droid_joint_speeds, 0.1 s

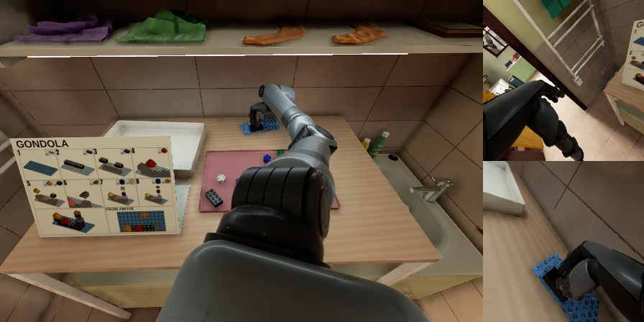R joints -24 63 43 53 80 -50 -27, 219 -878 47, 9 -3 -100, 78 -62 9, 4, tips 19 38 121, 25 60 124, 6 59 123, -14 43 56. L joints 73 58 -46 123 64 -98 72, 552 86 348, 0 0 -100, -100 0 0, 96, tips 17 13 122, 29 -106 123, 6 -107 125, -18 -107 121. Torso joints 676. Base. Head -75 45. Camera 72 -80 594, 19 -69 -70, -96 -27 0

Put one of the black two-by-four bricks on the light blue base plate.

[0.05, 0.02, 0.01, -0.09, 0.06, -0.04, -0.07, 1.00, 0.000, 0.000, 0.000, 0.000, 0.000, 0.000, 0.000, 0.000, 0.000, 0.000, 0.000, 0.000, 0.01, -0.02, -0.02, -0.03, -0.01, 0.00, 0.00, 0.00, 0.000, 0.000, 0.000, 0.000, 0.000, 0.000, 0.000, 0.000, 0.000, 0.000, 0.000, 0.000, 0.001, 0.000, 0.000, 0.00, 0.00, 0.00]
